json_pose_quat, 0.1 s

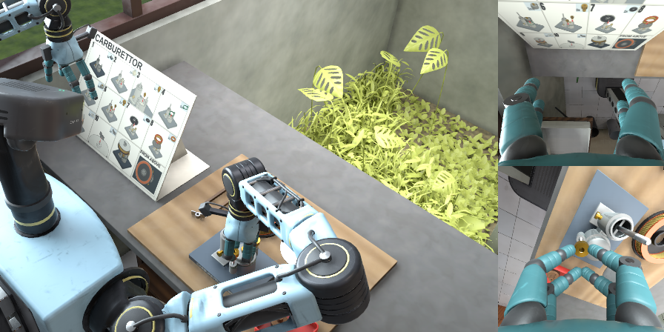R 392 -123 121, 1 -1 -100, 87 49 0, 16, tips 18 -15 130, 19 17 130, -19 7 127, -19 -6 127. L 371 433 274, 0 0 -100, 0 -100 0, 112, tips 19 66 131, 19 -66 131, -19 -66 131, -19 66 131. Base. Camera -143 -593 1054, 55 48 -69, 69 -73 4
{"right": {"position": [0.392, -0.123, 0.121], "rotation": [0.005, 0.507, 0.862, -0.003], "gripper": 0.016, "thumb": [0.018, -0.015, 0.130], "index": [0.019, 0.017, 0.130], "middle": [-0.019, 0.007, 0.127], "ring": [-0.019, -0.006, 0.127]}, "left": {"position": [0.371, 0.433, 0.274], "rotation": [0.001, 1.000, 0.000, -0.001], "gripper": 0.112, "thumb": [0.019, 0.066, 0.131], "index": [0.019, -0.066, 0.131], "middle": [-0.019, -0.066, 0.131], "ring": [-0.019, 0.066, 0.131]}, "base": [0.000, 0.000, 0.000]}

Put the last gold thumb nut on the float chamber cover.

{"right": {"position": [0.391, -0.122, 0.118], "rotation": [0.001, 0.508, 0.861, -0.002], "gripper": 0.001, "thumb": [0.018, -0.005, 0.127], "index": [0.019, 0.002, 0.125], "middle": [-0.019, 0.001, 0.125], "ring": [-0.019, 0.000, 0.124]}, "left": {"rotation": [0.000, 1.000, 0.000, -0.001]}}
